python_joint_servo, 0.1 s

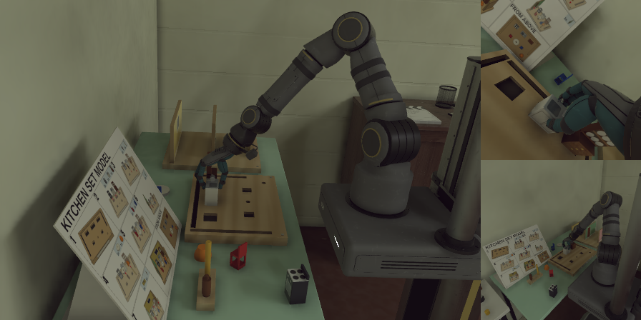R joints 69 33 42 123 13 0 -51, 455 -158 54, 0 -1 -100, 100 -1 0, 29, tips 13 18 104, 18 60 105, 3 60 105. Torso joints 541. Base. Camera 449 933 621, -6 -91 -41, -100 3 6
arm.servo_j([1.211, 0.570, 0.738, 2.147, 0.226, 0.006, -0.885])
arm.gripper.move(0.029)
arm.move_thumb(0.013, 0.018, 0.104)
arm.move_index(0.018, 0.060, 0.105)
arm.move_middle(0.003, 0.060, 0.105)
torso.move(0.541)
base.move(0.000, 0.000, 0.000)

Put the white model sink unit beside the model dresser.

arm.servo_j([1.208, 0.576, 0.736, 2.149, 0.225, -0.001, -0.885])
arm.gripper.move(0.014)
arm.move_thumb(0.013, 0.026, 0.103)
arm.move_index(0.018, 0.054, 0.104)
arm.move_middle(0.003, 0.057, 0.105)
